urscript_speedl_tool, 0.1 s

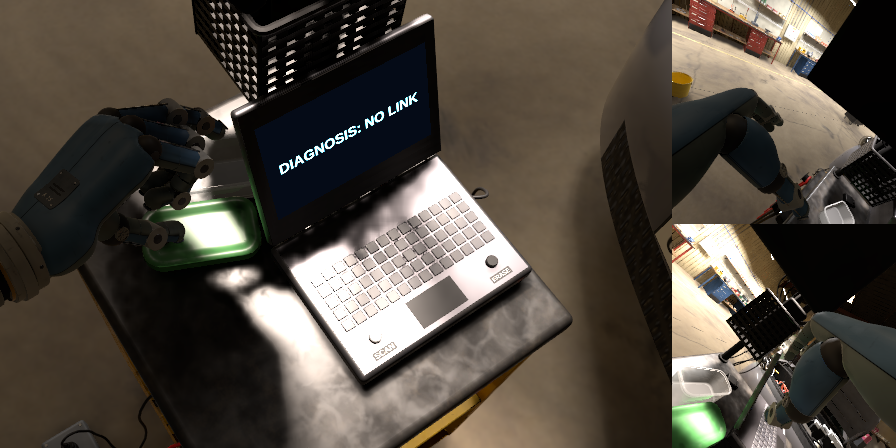R -108 824 465, 63 71 31, 35 -62 70, 72, tips 26 8 198, 26 142 200, 11 70 119, -19 65 107. L -531 722 644, 85 51 9, 14 -6 -99, 154, tips 26 17 196, 37 -167 199, 7 -168 200, -22 -169 194. Camera 1988, 7 89 45, 100 -8 0

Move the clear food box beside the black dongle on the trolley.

speedl(in_tool([0.130, -0.009, 0.065, 0.08, -0.14, -0.65]), a=5) # right
rq_move(135) # right
set_thumb([0.000, 0.000, 0.000]) # right
set_index([0.000, 0.000, 0.000]) # right
set_middle([0.000, 0.000, 0.000]) # right
set_ring([0.000, 0.000, 0.000]) # right
speedl(in_tool([0.000, 0.000, 0.000, 0.00, 0.00, 0.00]), a=5) # left
rq_move(0) # left
set_thumb([0.000, 0.000, 0.000]) # left
set_index([0.000, 0.000, 0.000]) # left
set_middle([0.000, 0.000, 0.000]) # left
set_ring([0.000, 0.000, 0.000]) # left
